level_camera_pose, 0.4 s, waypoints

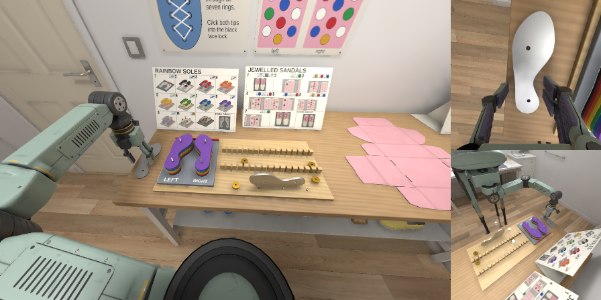R -344 461 410, 0 100 0, 100 0 7, 64. Base. Head 3 45. Camera 496, 0 71 71, 100 0 0
R414615353500600500600500507064 B500500500 E500500

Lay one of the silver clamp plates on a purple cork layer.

R414619352500600500600500509064
